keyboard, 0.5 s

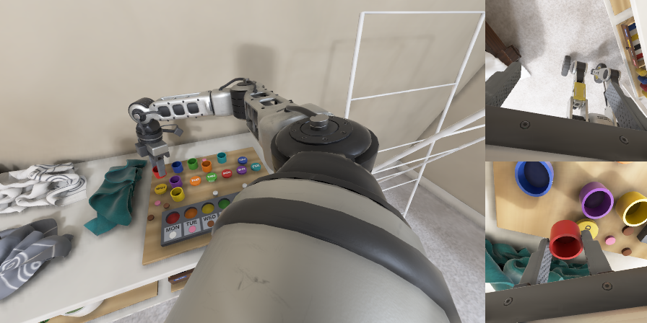R -297 410 399, -12 98 -13, 74 1 -67, 39. L -403 188 -199, 0 100 0, 40 0 91, 110. Base. Head -66 43. Camera 493, 0 68 73, 100 0 0

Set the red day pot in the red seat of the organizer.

R> d57 f1 s104 x5
